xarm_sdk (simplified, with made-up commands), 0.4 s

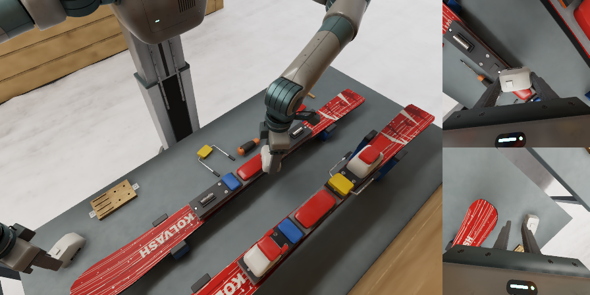R 448 -643 145, 0 0 -100, -87 -49 1, 29. L 581 1 144, 0 0 -100, 79 -61 0, 79. Base. Camera 833 -361 801, -48 33 -81, 62 78 -4
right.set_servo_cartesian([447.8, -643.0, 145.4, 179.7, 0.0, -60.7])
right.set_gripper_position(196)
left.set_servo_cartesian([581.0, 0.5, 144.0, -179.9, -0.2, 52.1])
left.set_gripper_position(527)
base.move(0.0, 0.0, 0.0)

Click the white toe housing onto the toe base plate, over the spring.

right.set_servo_cartesian([447.6, -642.9, 145.3, 179.7, 0.0, -60.7])
left.set_servo_cartesian([557.9, -142.9, 144.8, -180.3, 0.0, 19.6])
left.set_gripper_position(460)
base.move(0.0, -0.1, 0.0)
